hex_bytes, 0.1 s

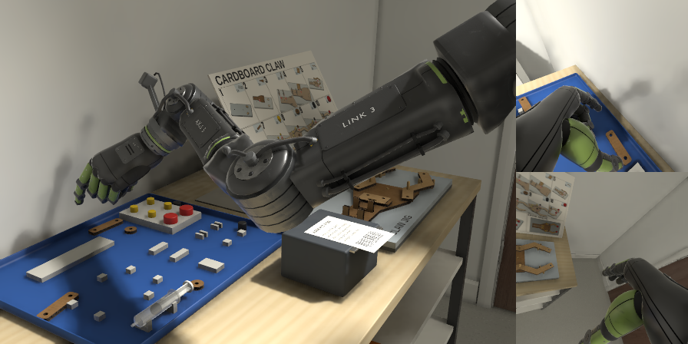R 532 88 1046, 0 100 0, -29 0 96, 96, tips 15 -12 123, 21 106 124, 4 106 125, -13 107 122, -28 104 102. L -265 366 931, -36 83 43, 76 -1 65, 52, tips 15 -1 125, 15 -93 126, 7 -44 74, -10 -40 66, -22 -39 59. Base. Camera 450, 0 33 94, 100 0 0

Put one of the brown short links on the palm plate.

8008008008008008000008008008008008008008008008008008008008008008008038078357F77F381C7917FF7D7802800827805800800800800800800800800800800800800
